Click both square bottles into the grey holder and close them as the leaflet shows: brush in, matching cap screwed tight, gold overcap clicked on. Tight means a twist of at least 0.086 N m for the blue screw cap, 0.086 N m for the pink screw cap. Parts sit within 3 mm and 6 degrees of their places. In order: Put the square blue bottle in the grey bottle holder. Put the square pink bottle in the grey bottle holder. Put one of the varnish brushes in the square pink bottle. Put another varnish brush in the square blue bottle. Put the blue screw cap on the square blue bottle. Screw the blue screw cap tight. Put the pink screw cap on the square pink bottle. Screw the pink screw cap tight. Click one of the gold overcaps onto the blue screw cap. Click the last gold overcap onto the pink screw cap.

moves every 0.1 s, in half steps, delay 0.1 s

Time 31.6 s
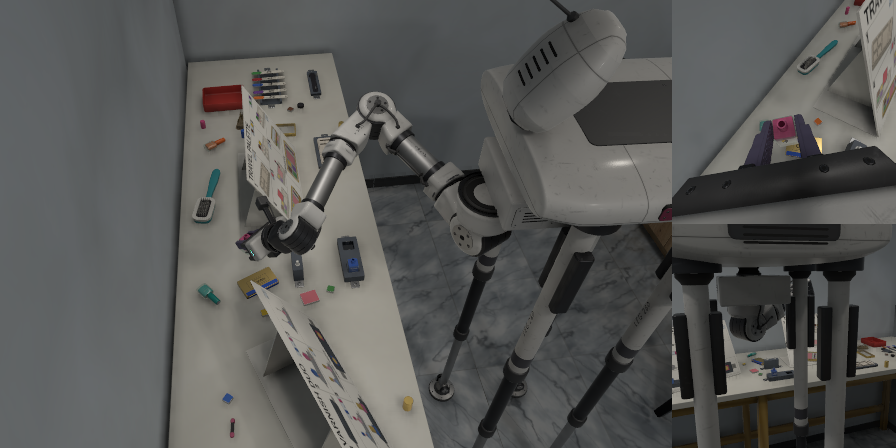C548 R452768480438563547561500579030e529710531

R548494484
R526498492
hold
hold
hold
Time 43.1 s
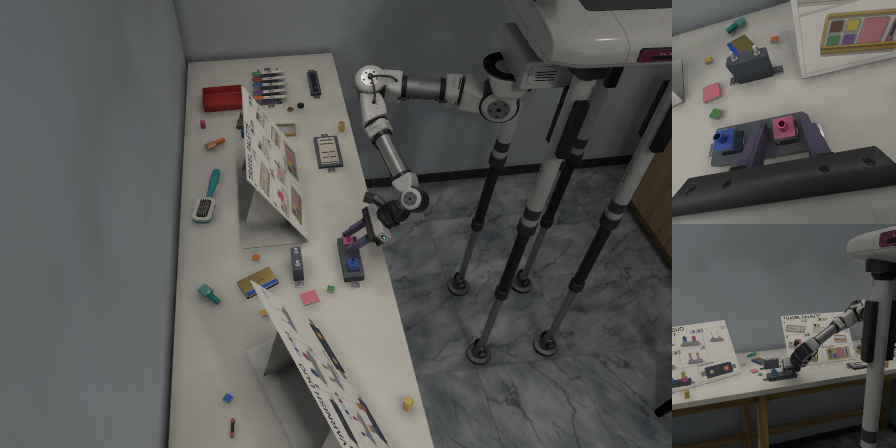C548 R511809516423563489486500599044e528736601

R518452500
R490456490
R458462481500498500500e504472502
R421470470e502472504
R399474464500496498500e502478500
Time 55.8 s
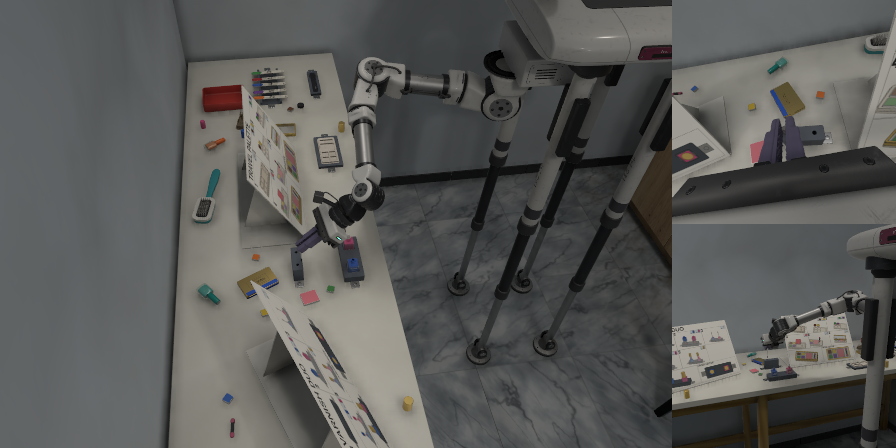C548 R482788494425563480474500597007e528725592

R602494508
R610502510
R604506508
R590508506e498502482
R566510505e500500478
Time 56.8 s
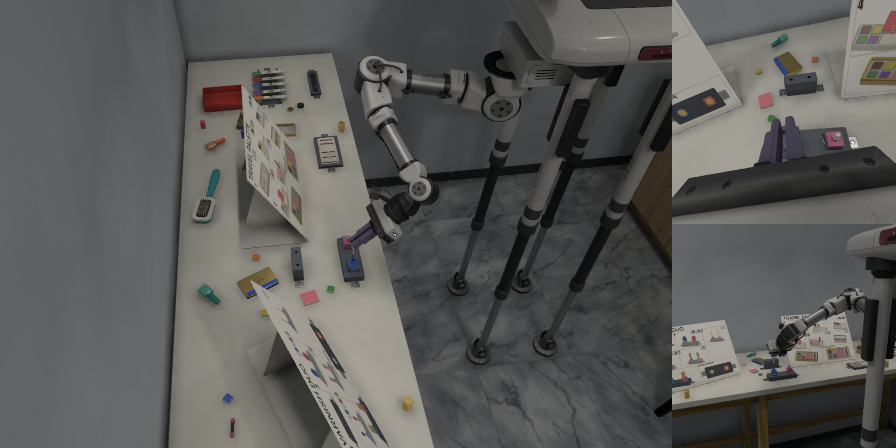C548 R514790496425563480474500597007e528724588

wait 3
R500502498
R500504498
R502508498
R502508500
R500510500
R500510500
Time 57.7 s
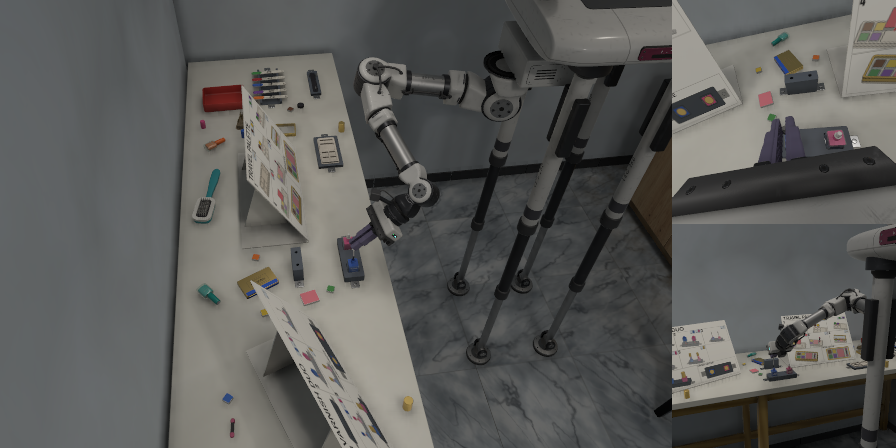C548 R514791496425563480474500597007e528725588

R500510500
R500508500
R500510500
R500510500
R500508500
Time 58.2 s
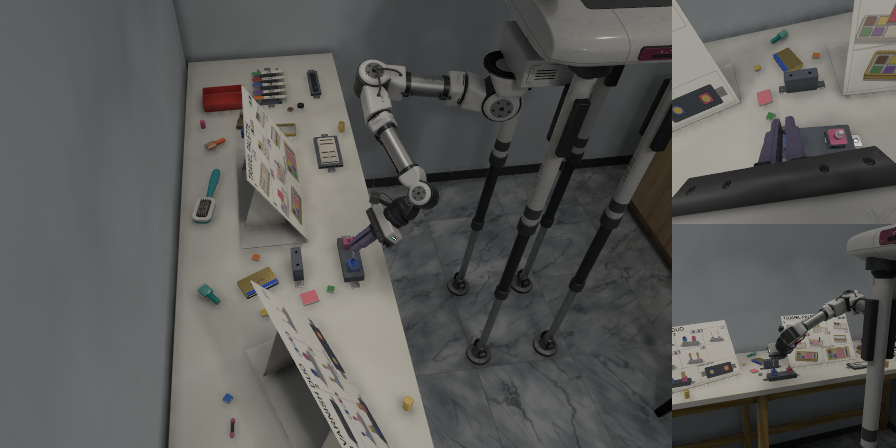C548 R514794496425563480474500597007e528727587

hold
hold
hold
R500516500
R500534500
R500542500
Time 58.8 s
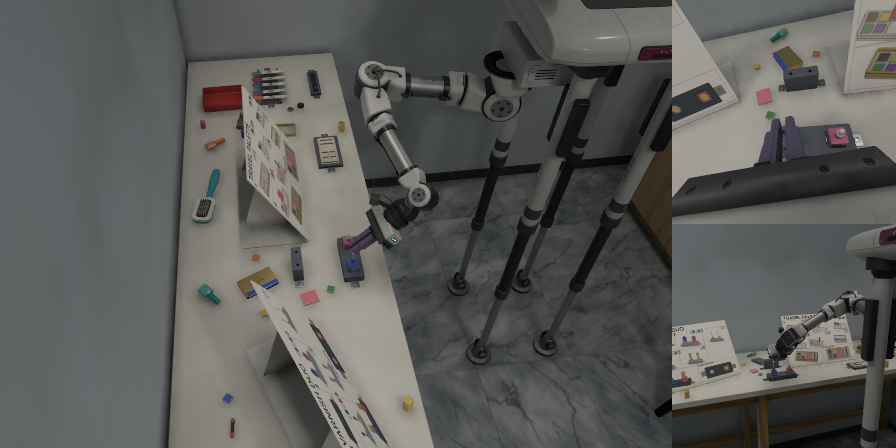C548 R514796496425563480474500597007e528729587

R500536500
R500522500
hold
R500502500
hold
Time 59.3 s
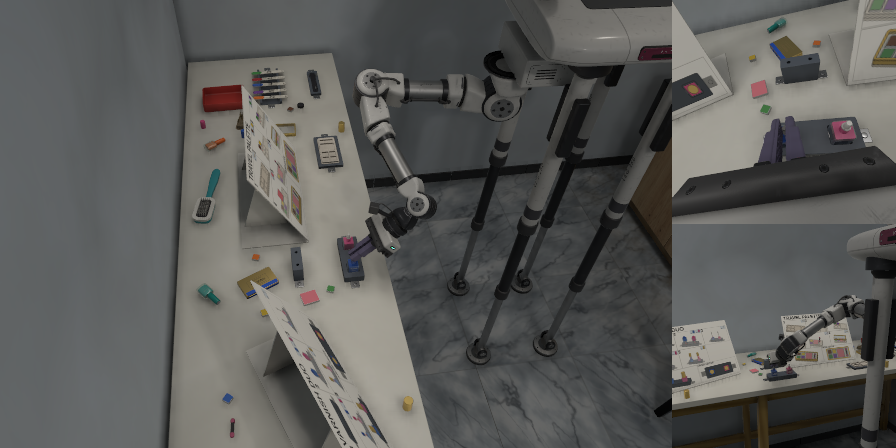C548 R514802496425563480474500597007e527732586

R500502500500500498512
hold
R500500500500500500500
hold
hold
hold
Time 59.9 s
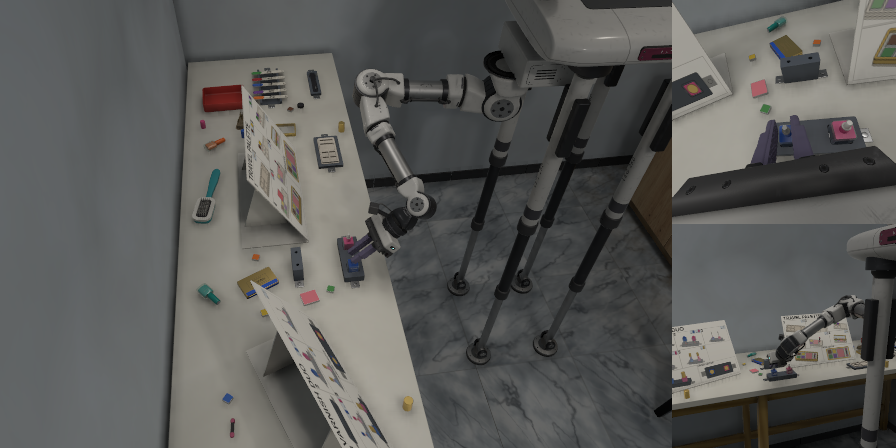C548 R514802496425563480474500597019e527732586

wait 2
R508486502500500500517
R516472506e502476500
R516468516500498498500e502470520
R507472532502494494500
R497476556504490488500
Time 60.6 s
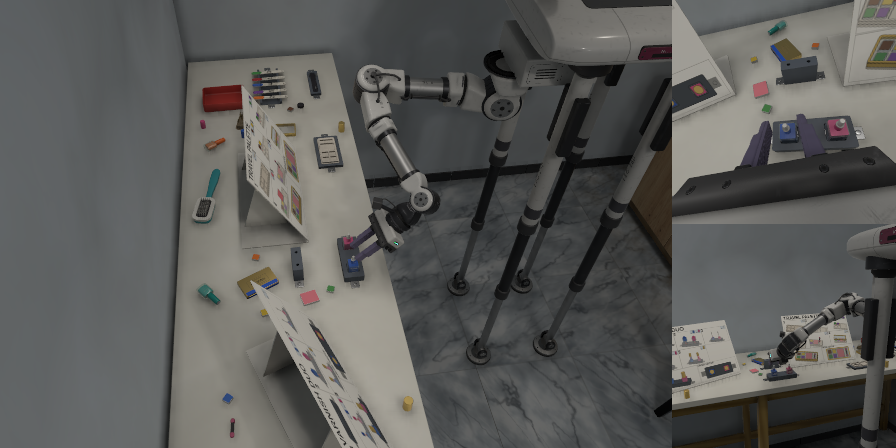C548 R516798498426564479473500596036e528728590

R489476578504486484500
R482480598506482480500
R478482608508480478500e553444647
R476484614510478476500e569438641
R478486614510478478500e580444630
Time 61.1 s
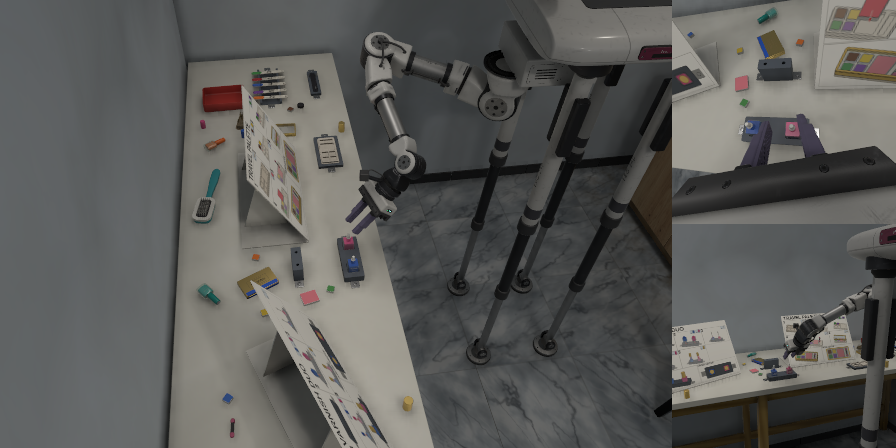C548 R512792521440576474459500591036e538715624

R478486614510480478500e582476624
R478488612510480480500e582488608
R480490602510482482500e572508591
R484492588510484486500e561508569
R493494566506488490500e547504547
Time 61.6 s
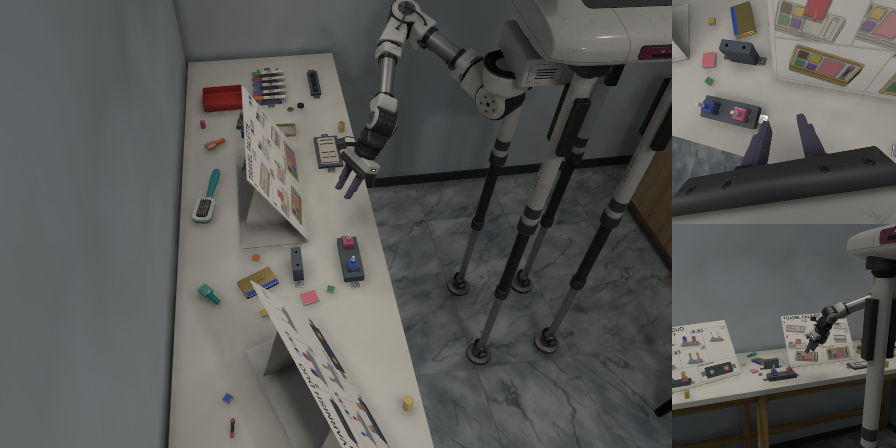C548 R507789548459587472444500583036e557713649

R495496546504490494500e533496529
R500498524
hold
hold
hold
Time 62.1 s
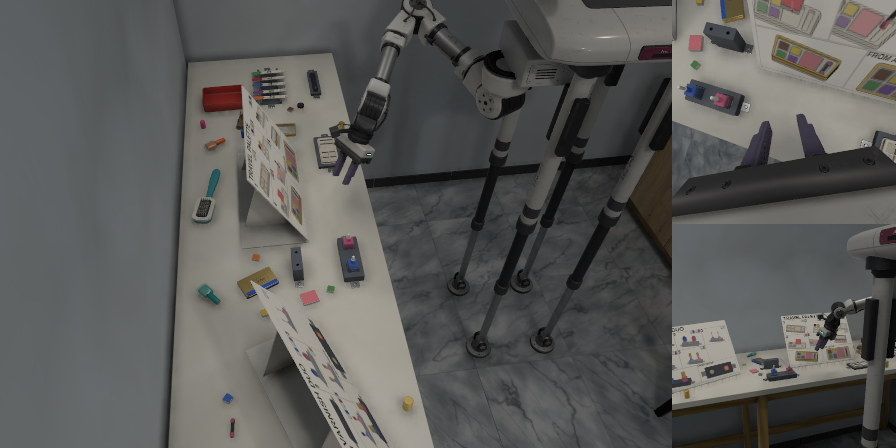C548 R507788557464589472440500580036e562712653

B501499500
B503494500
B506488500
B510481500
B513475500
B516469499
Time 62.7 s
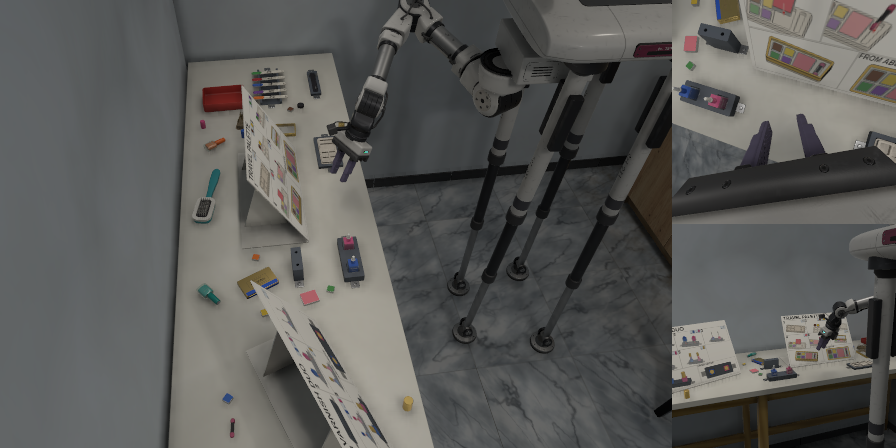C548 R502788563464589472440500580036e558712660

B518465499
B521462499
B522459500
B523457500
B523456500
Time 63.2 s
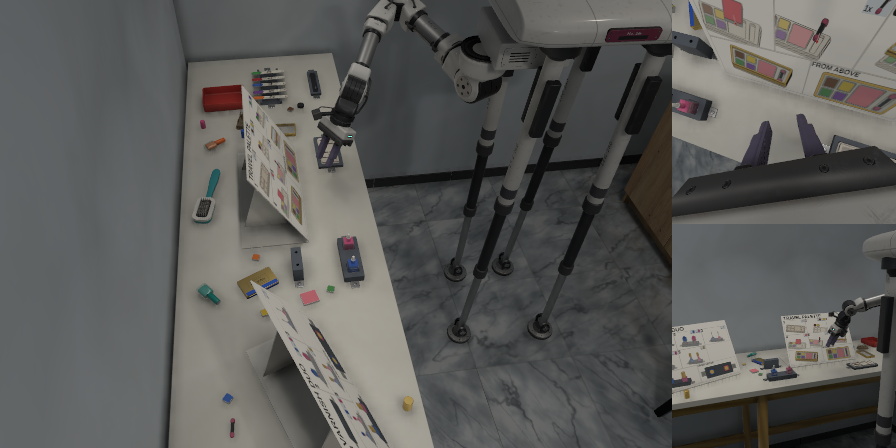C548 R491788580464589472440500580036e546712678

B523456499
B522458499
B521460500
R500500500 B519464500
B517468500
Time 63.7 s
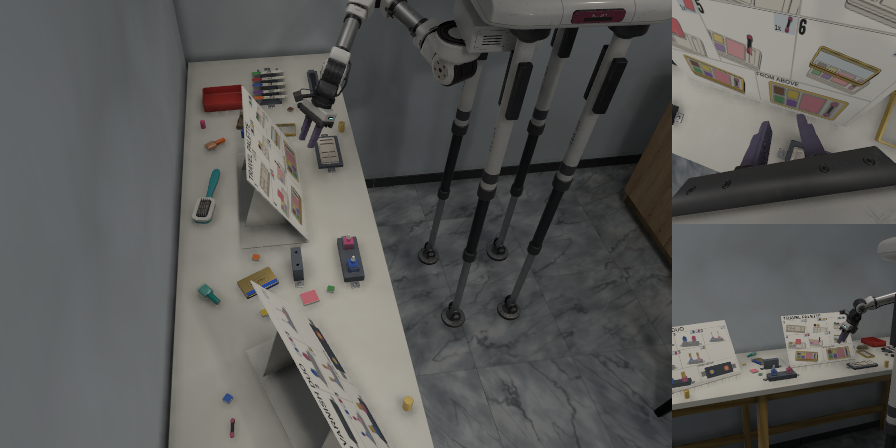C548 R477788602464589472440500580036e533712699

B514473499
B511478500
B508485500
B505491500
R500500498502500500500
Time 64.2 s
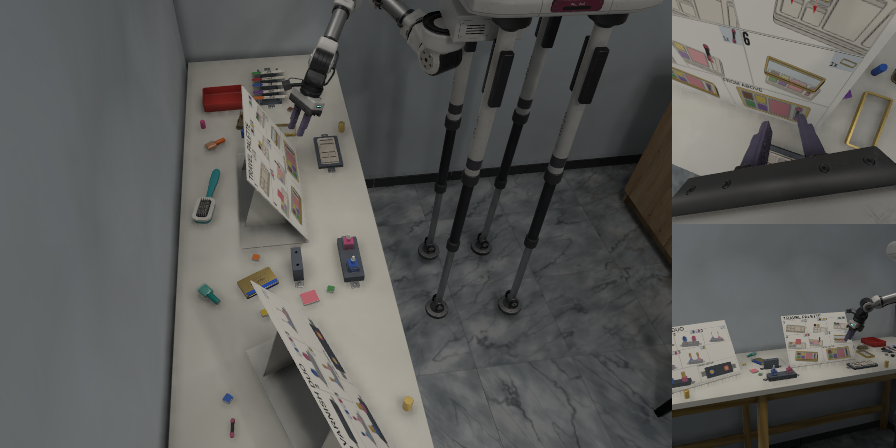C548 R471788612464589472440501580036e527712708

hold
hold
hold
hold
R494500518502496498500
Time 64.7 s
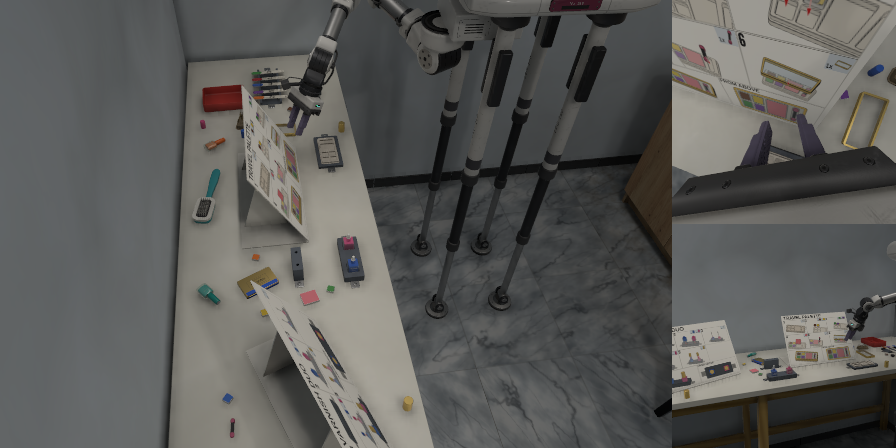C548 R471788612464589473440500580036e526712708

R485500540504492494500
R471502566508486490500
R459504581510482488500
R441508591512478488500
R427514593512476486500
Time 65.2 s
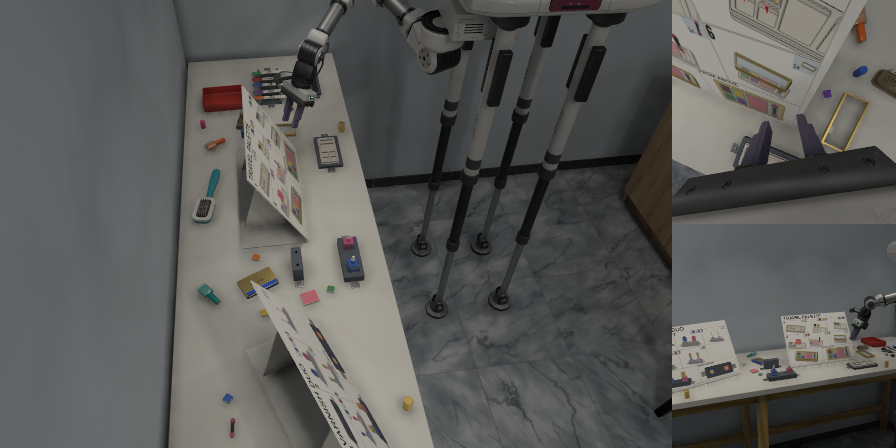C548 R464789626473593475432500573036e531713712

R413522583514474486500
R403528569516472486500
R395536547520468488500
R394544530522464488500
R404548511524460488500
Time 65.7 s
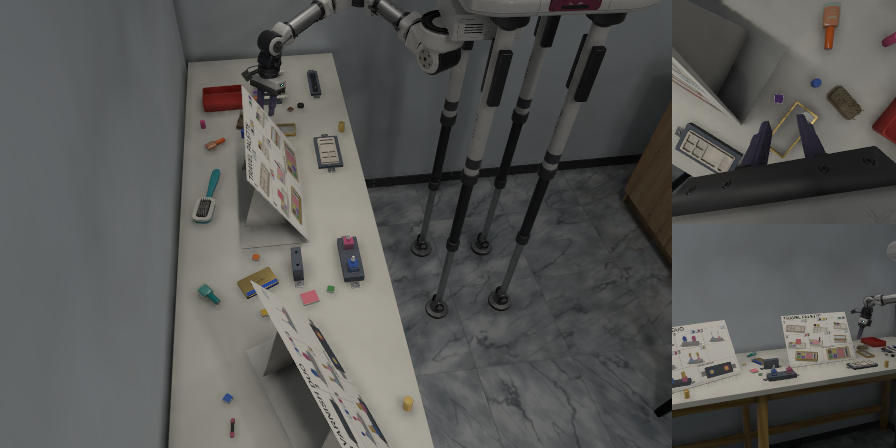C548 R441796644490598484416501554036e517723702

R418548497524460490500
R442538487522464494500
R462528485518472496500
R480516492512484498500
R492506496
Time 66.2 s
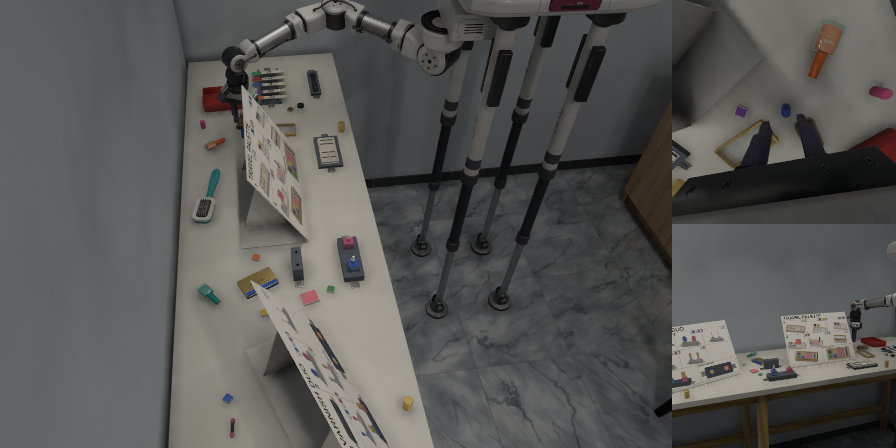C548 R425806643501600500404501526036e502729684

hold
R500498500500500502500
hold
hold
hold
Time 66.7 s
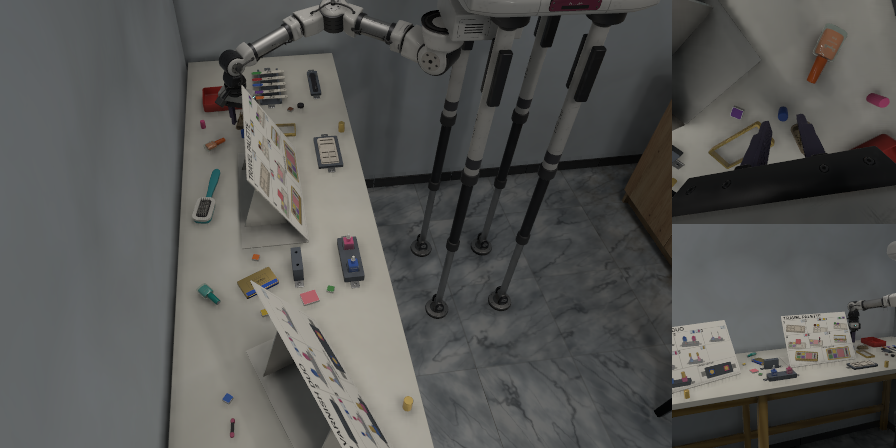C548 R424806643500600500403500526036e503729684

hold
R502516502
R504532502500500500490
R504544504
R502544504
R502540502
R502532500
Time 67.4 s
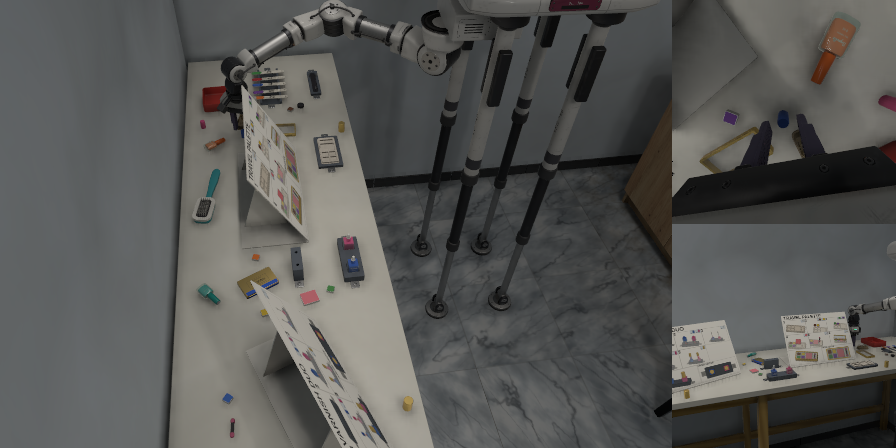C548 R425814644500600500403500526026e502734684

R502518500
hold
hold
R498500500500500500474
hold
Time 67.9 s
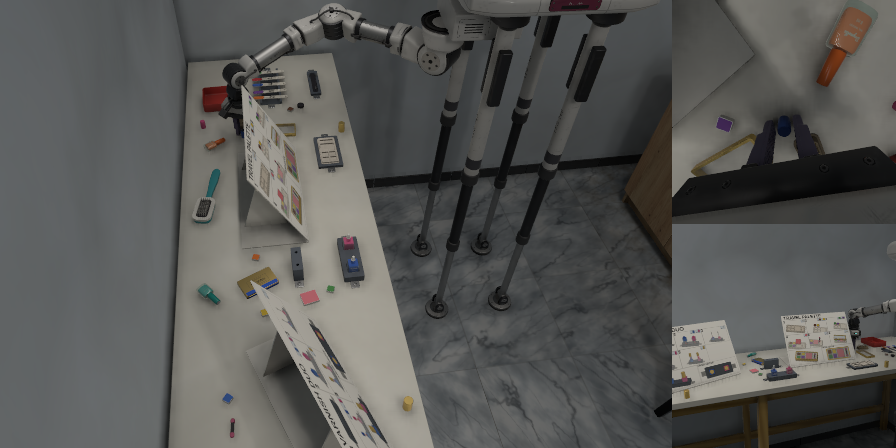C548 R425817644500600500403500526026e502735684

hold
hold
hold
hold
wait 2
R500480500
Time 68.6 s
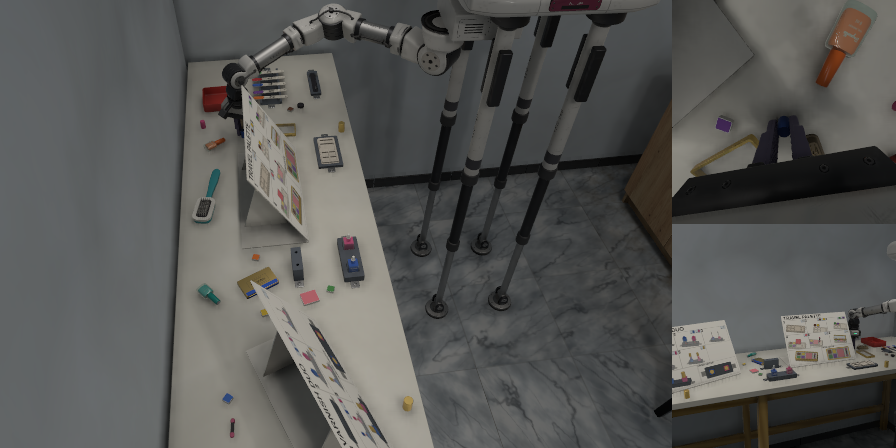C548 R425817644500600500403500526016e502735684

R502456502
R506428512
R512410522
R520394526498496500500
R528386526500492500500
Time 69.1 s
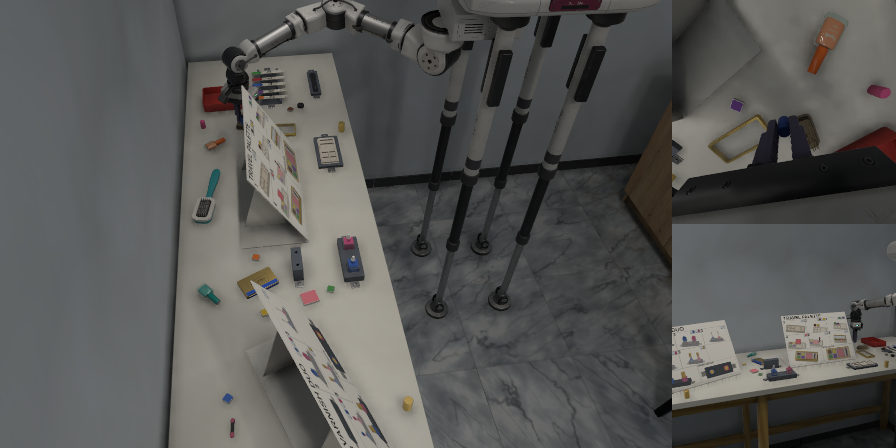C548 R427799647500600500403500525016e506725689

R538382519500484500500
R546386503500478498500
R556402481500466498500
R565420457500458498500
R571446431500448498500
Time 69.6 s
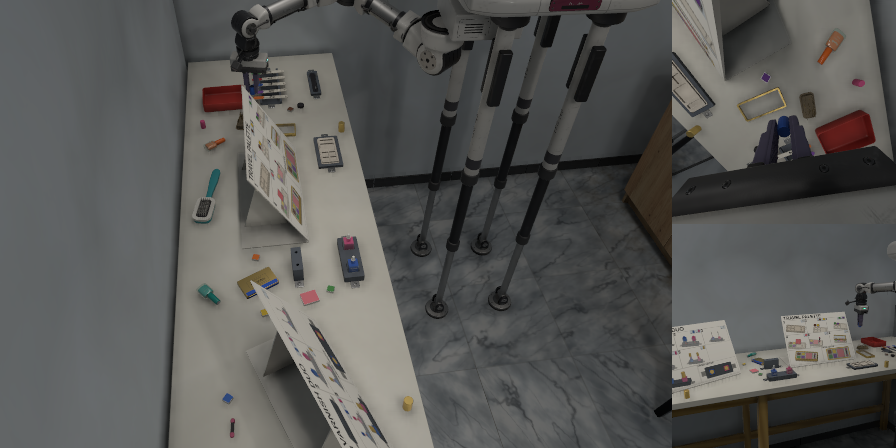C548 R440773645499600500400499502016e515710696

R573466411500442498500
R571486399500438498500
R570500393500440498500
R566510391498440498500
R564516391498440498500
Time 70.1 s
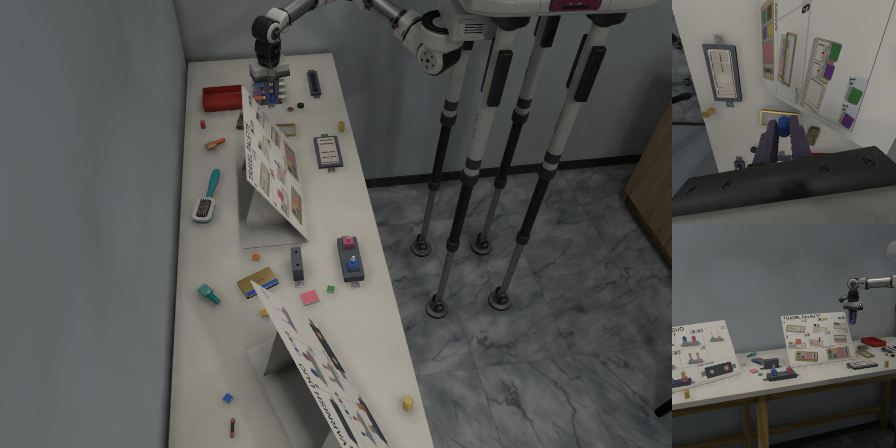C548 R459769618500600500415500447016e513707692

R560520391500442500500
R560522391500444500500
R558524391500444500500
R556526391498444498500
R556530389498444498500
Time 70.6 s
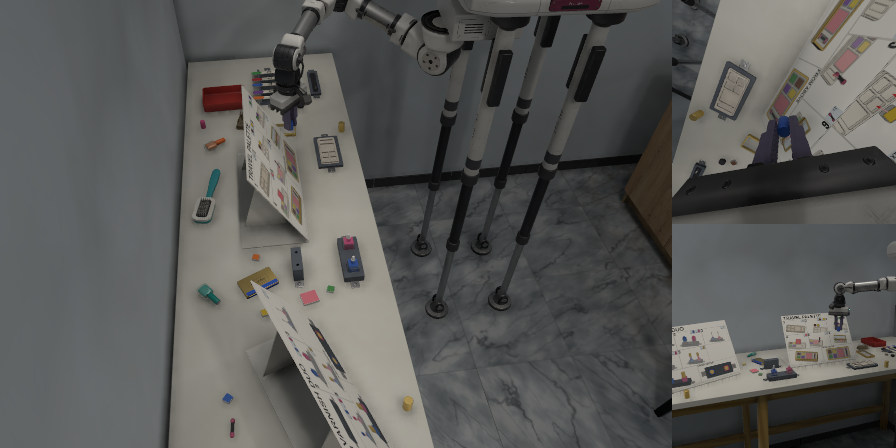C548 R472775592500600501448500415016e503711677

R554530389500444500500
R554530389500444500500
R552530389498444500500
R552530389498444500500
R550530389498442500500
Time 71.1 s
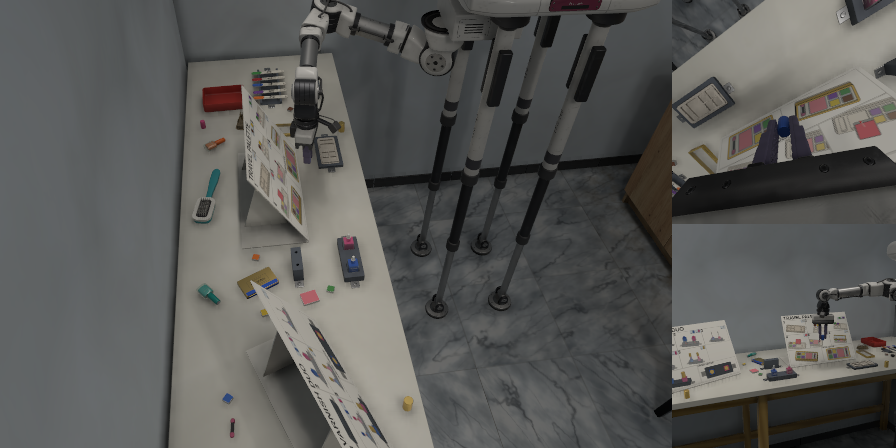C548 R486782564500600500495500400016e495717653

R550528389500442500500
R548528389500442500500
R548526387500442500500
R548526387498440500500
R548524385498440500500
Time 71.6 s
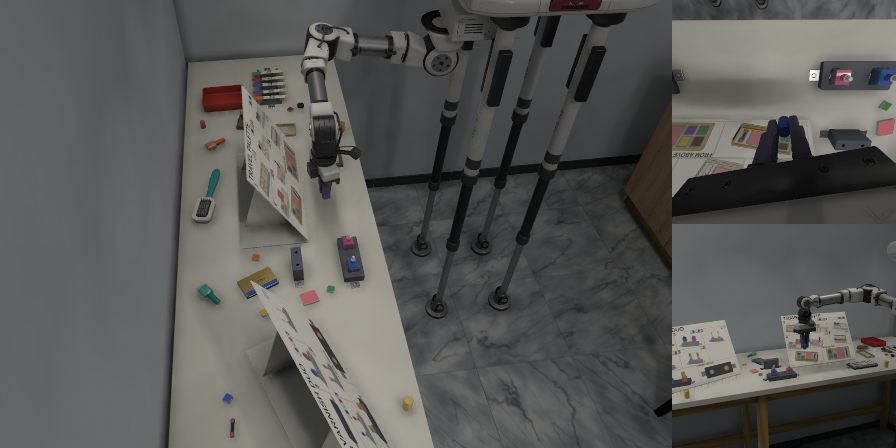C548 R498790535500600501546501411016e494724624

R548524385498440500500
R548524385498440500500
R548524389498442502500
R543520399498448502500
R537518411498454500500
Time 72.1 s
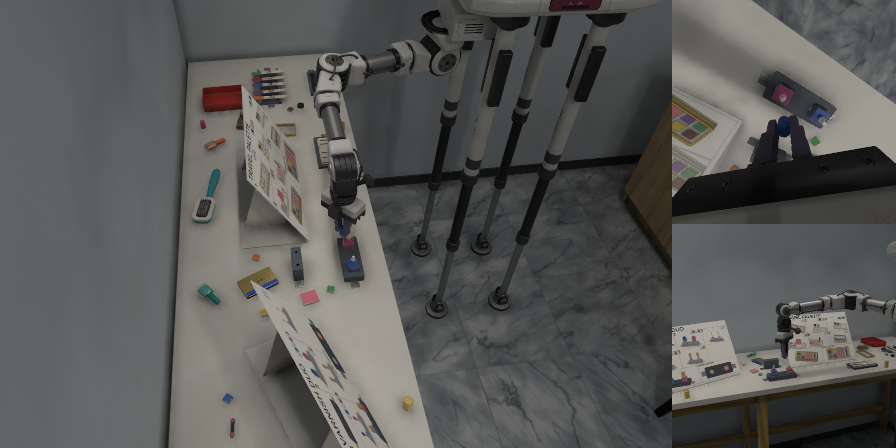C548 R511796504500600501586500448016e504730596

R527514432498464500500
R519510454498476500500
R508504478498488500500
R502500492500496500500
hold
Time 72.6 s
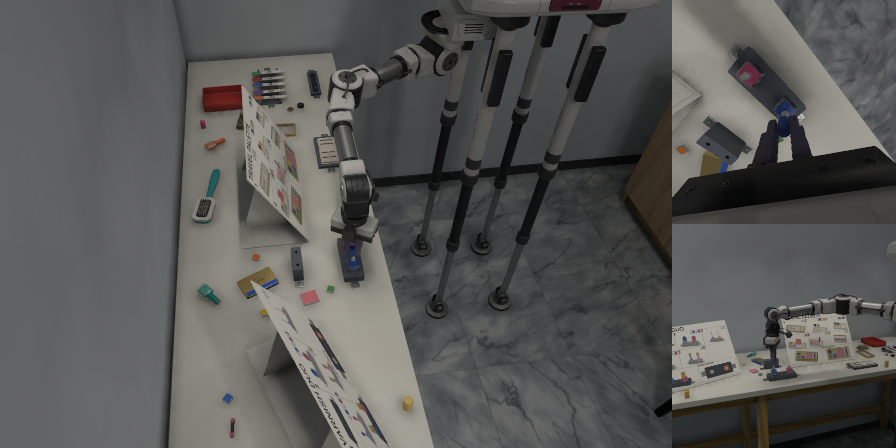C548 R515798496500600500593500462016e510733586

hold
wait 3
R502508500
R504516502
R504520502
R502518500
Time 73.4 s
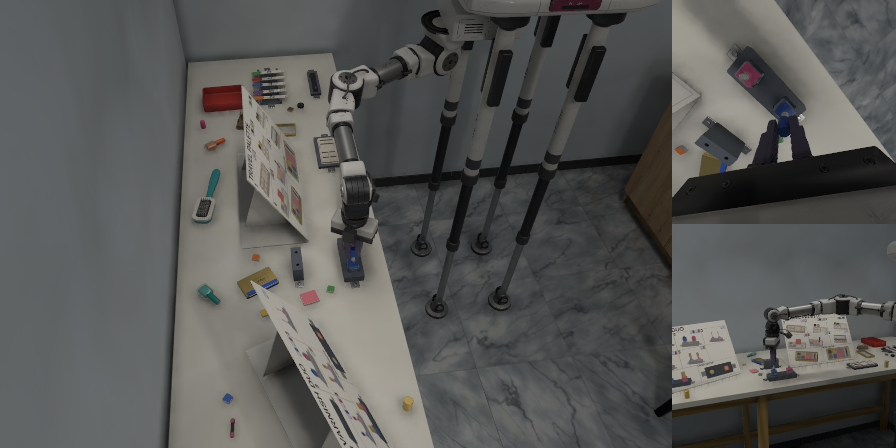C548 R515800496500600500593500462016e510734586

R500516500
R500518500
R500518500
R500516500
R500510500
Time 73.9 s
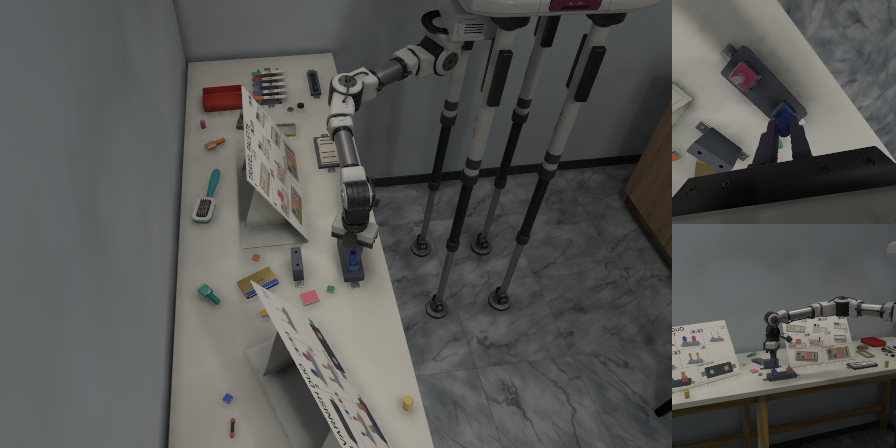C548 R516804496500600500593500462016e511736586

hold
hold
R500502500
R500506500500508500500
R500506500500546500500
R500506500500586502500
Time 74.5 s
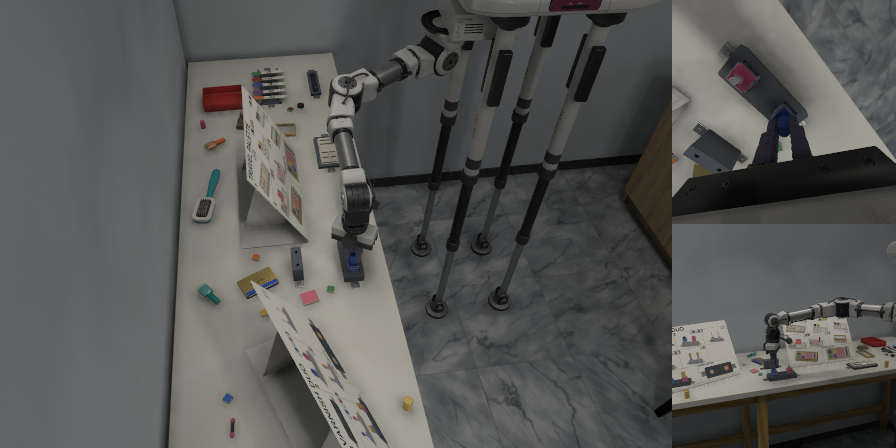C548 R515805496500600500591500458016e510737586

R500506500500610502500
R500506500500616500500
R500506500500618500500
R500506500500618502500
R500506500500616502500
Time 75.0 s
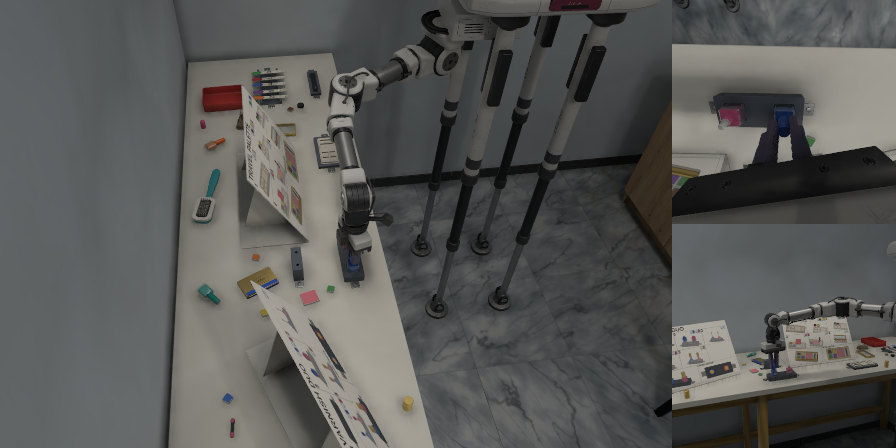C548 R516805496500600500507500400016e511736586

R500506500500616500500
R500506502500616500500
R500506502500618500500
R500506502500618500500
R500506502502618500500
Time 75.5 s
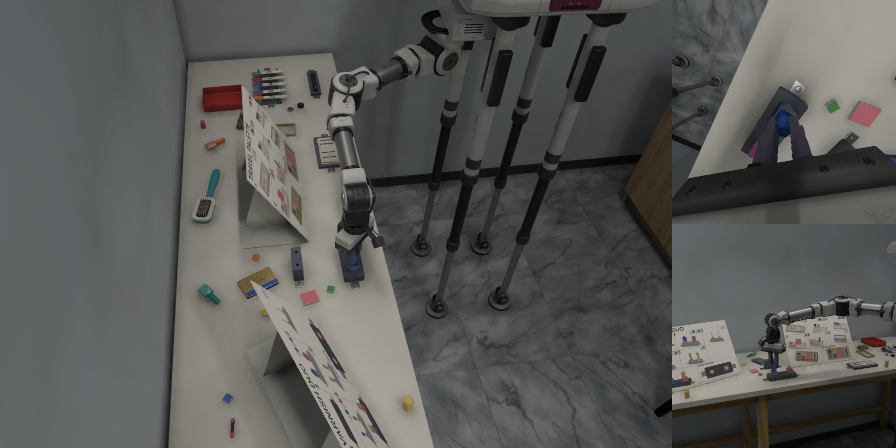C548 R515805496500600500419500441016e511734586

R500506502502616500500
R500506502500616500500
R500506502500616500500
R500506502502618500500
R500506502502618500500
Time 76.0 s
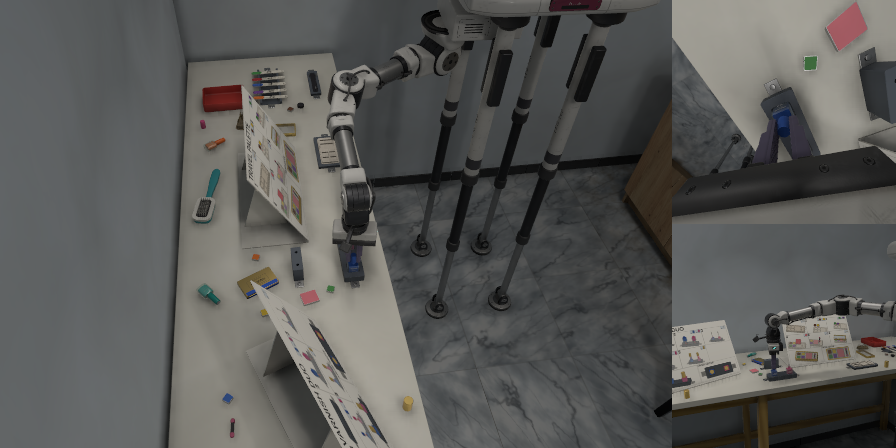C548 R515805496500600500404500528016e511733586

R500506502502612500500
R500506502502586500500
R500506502502560500500
R500506502502544500500
R500506502502540500500
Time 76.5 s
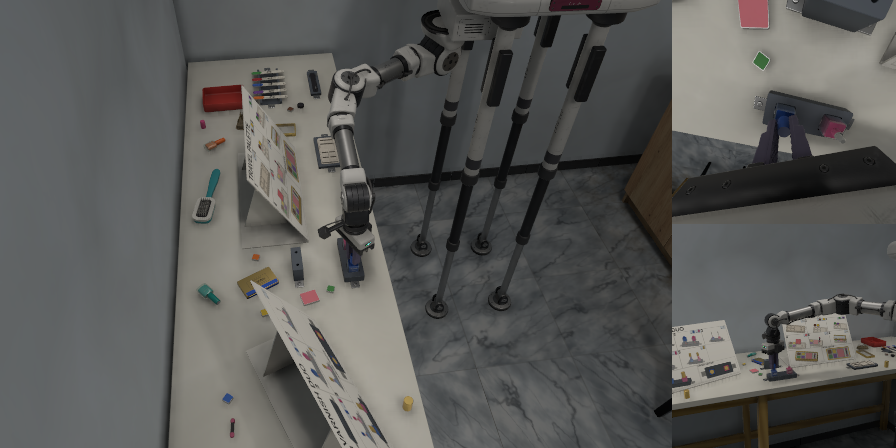C548 R515805496500600500449500586016e511732585

R500506502502538500500
R500506502502544500500
R500506502502570500500
R500508502502592500500e504490498
R500508502502582500500
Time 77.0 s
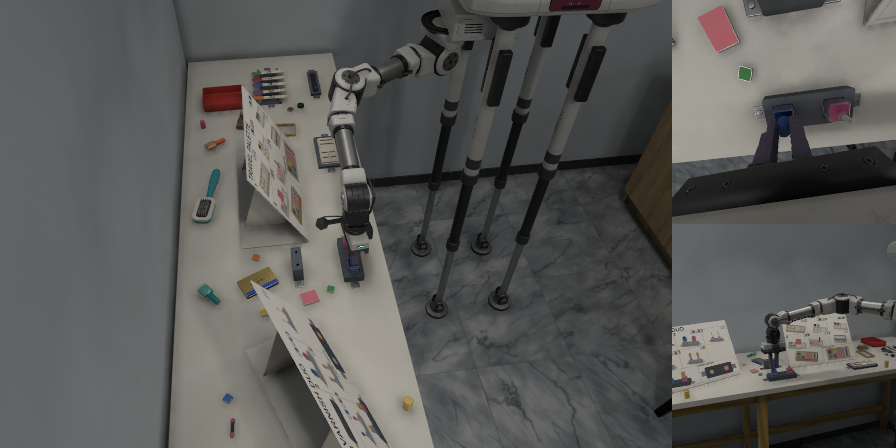C548 R515805496500600500503500600016e511730585

R500508502502558500500
R500508502502544500500
R500508502500540500500
R500508502500540500500
R500508502502544500500
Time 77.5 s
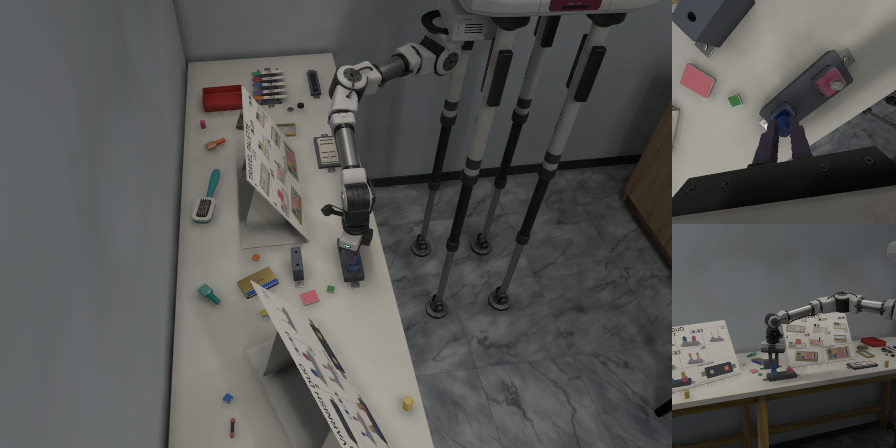C548 R515805496500600499544501590016e512729585

R500508502502570500500
R500508502500592500510
R500508502500578500509
R500508502502550500500
R500506500502524500500
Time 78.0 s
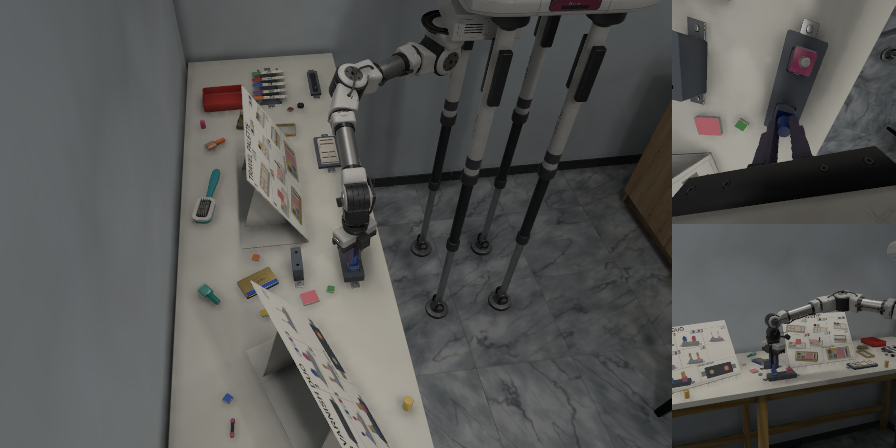C548 R515806496500600500584500554025e512728584

hold
hold
hold
hold
hold
R500500500500458500500
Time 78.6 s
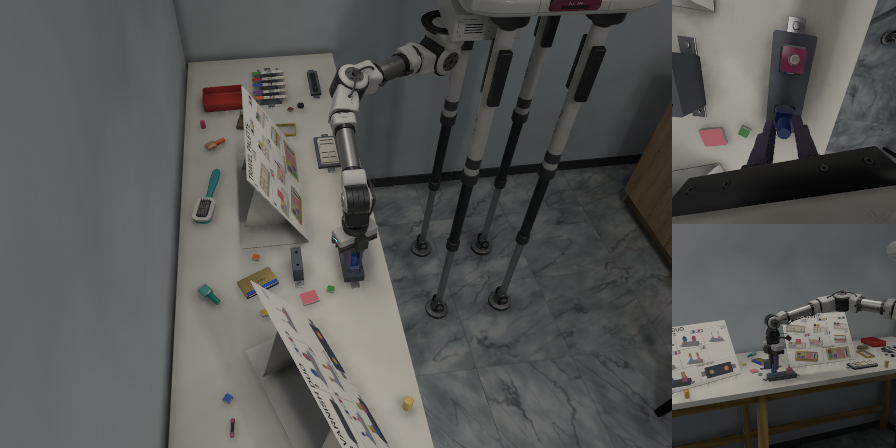C548 R515806496500600501588500548025e513728584

R500500500500414498500
R500500500500392498500
R500500500500392498500
R502502500500392500500
R500500500500392500500
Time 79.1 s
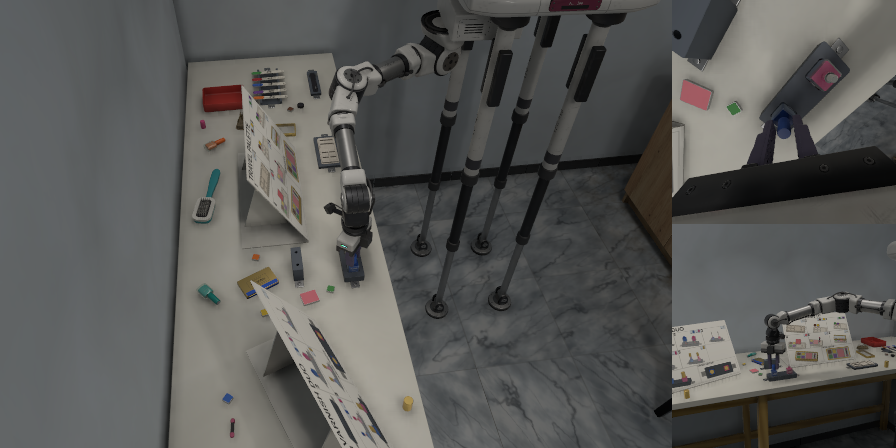C548 R515806496500600501531499595025e512730585

R500500500500392500500
R500500500500392500500
R500500500500392498500
R500500500500392498500
R500502500500392500500
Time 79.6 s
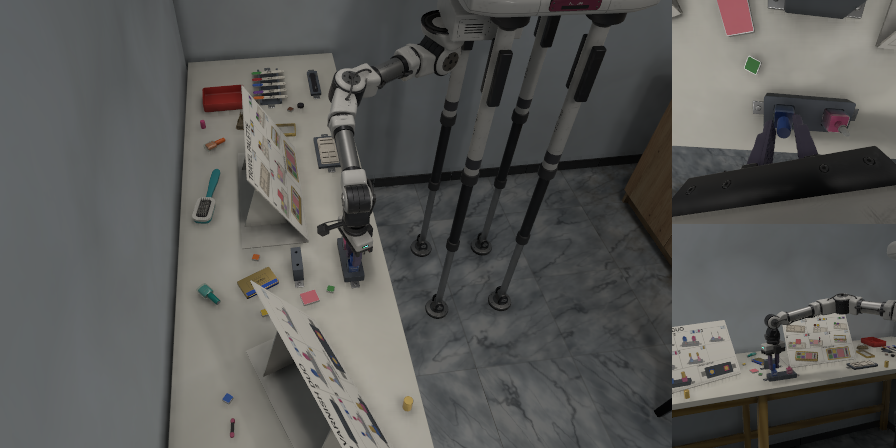C548 R515806496500600500440500580025e511732585

R500500500500390500500
R500500500500392500500
R500500500500392498500
R500500500500392498500
R498500500500392500500
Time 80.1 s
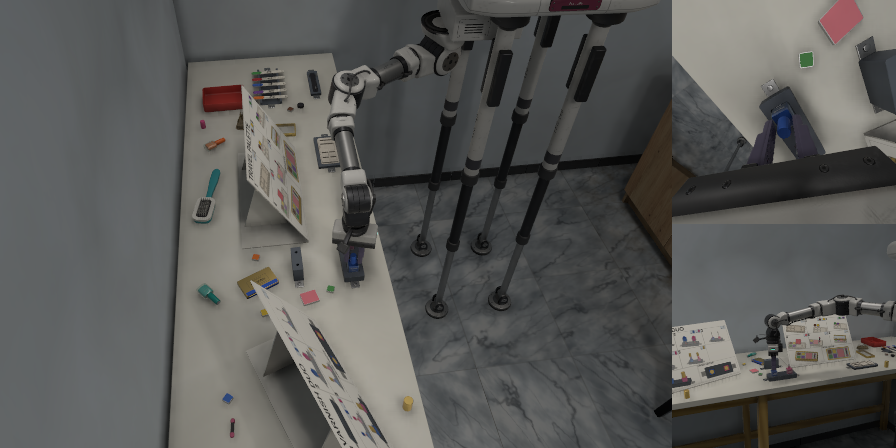C548 R516806496500600500400500497025e511734585

R500500500500392500500
R502500500500392500500
R500500500500392498500
R500500500500396498500
R498500500500422500500
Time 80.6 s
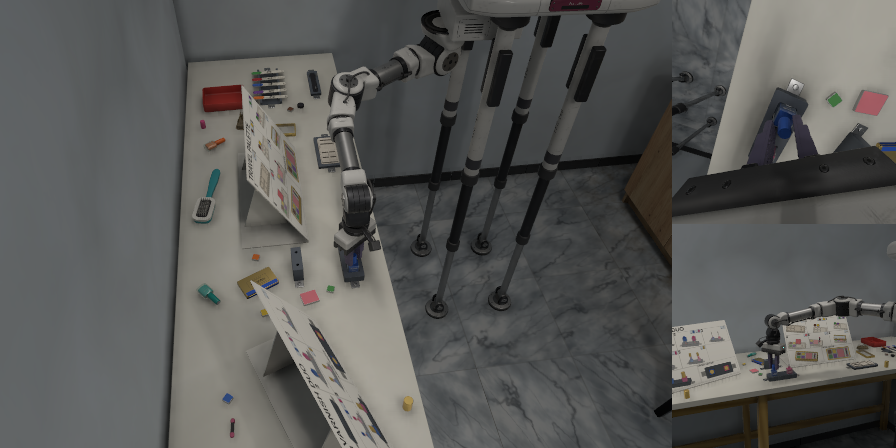C548 R516806496500600500444500417025e511735586

R500500500500452500500
R500500500500478500500
hold
hold
R500500500500502500475
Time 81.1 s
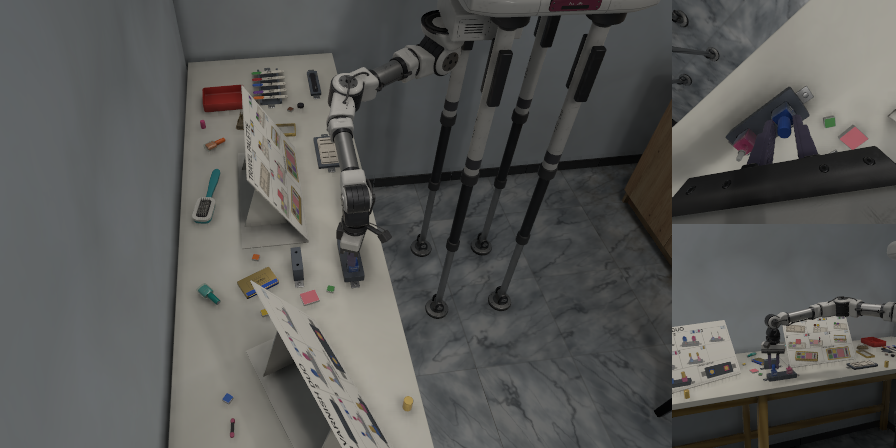C548 R515806496500600500472500404025e511736586

hold
R500500500500500500500
hold
hold
hold
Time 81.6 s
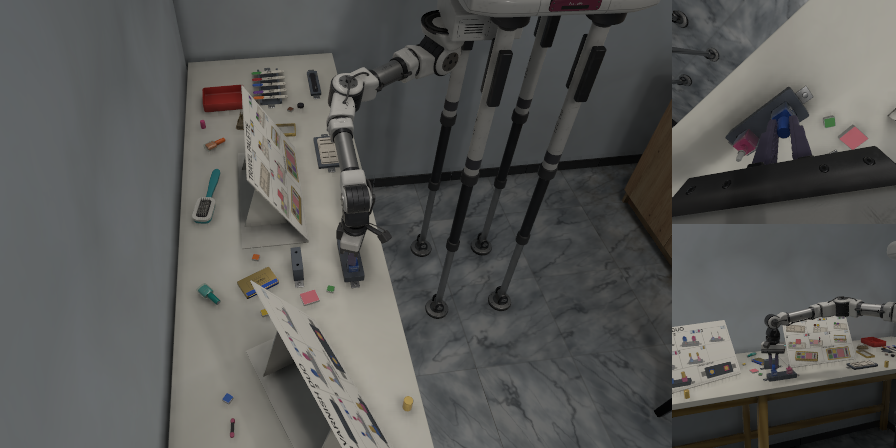C548 R515806496500600500472500404016e511736586

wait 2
R500500500500542500500
R500500500500584500500
R500500500500608500500
R500500500500608500500
R500502500500608500500
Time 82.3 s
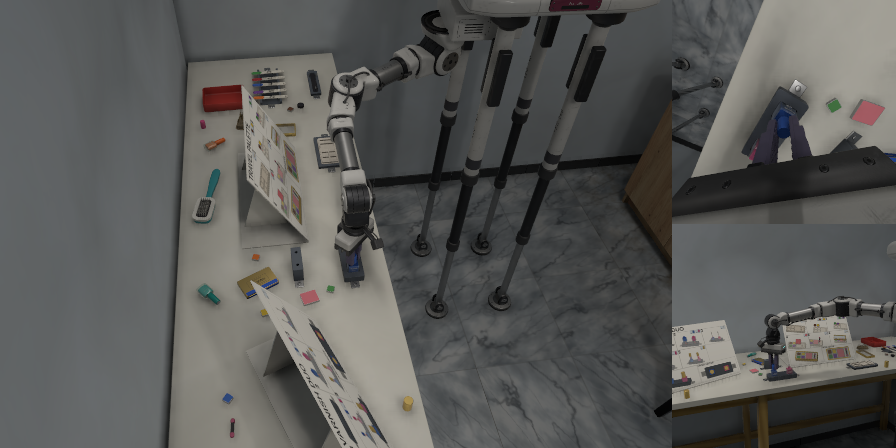C548 R515806496500600500425500434016e511735585

R500502500500608500500
R500502500500608500500
R500502500500608502500
R500502500500608502500
R500502500500610500500
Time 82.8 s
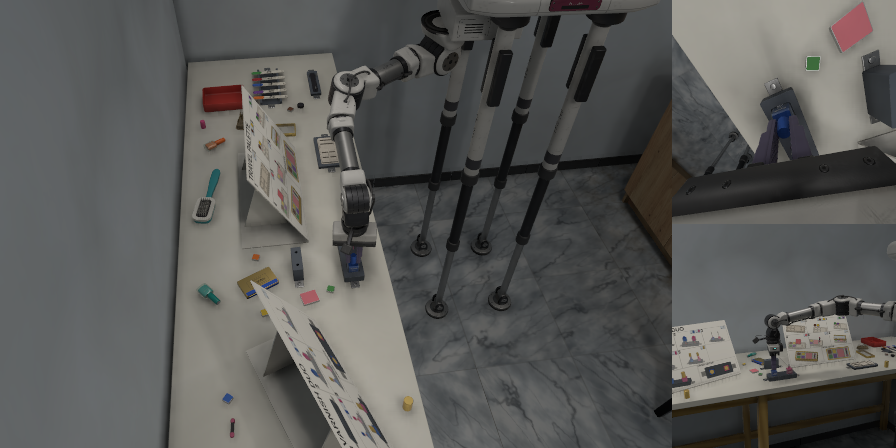C548 R515807496500600500403500523016e511734585

R500502500500610502500
R500502500500604502500
R500502500500580500500
R500502500500554502500
R500502502500538502500
